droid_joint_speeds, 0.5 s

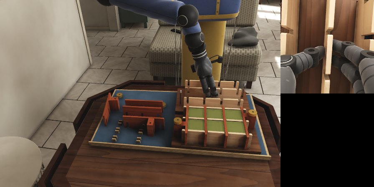R joints 87 32 -97 97 -63 0 156, 807 -21 829, 8 33 -94, 100 -3 8, 2, tips 0 -13 176, 15 12 177, -15 11 177. Torso joints 652. Camera 1770 -150 1493, -81 -17 -57, -14 99 -8

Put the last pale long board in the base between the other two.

[0.00, 0.00, 0.00, 0.00, 0.00, 0.00, 0.00, 1.00, 0.000, 0.000, 0.000, 0.000, 0.000, 0.000, 0.000, 0.000, 0.000, -0.003]
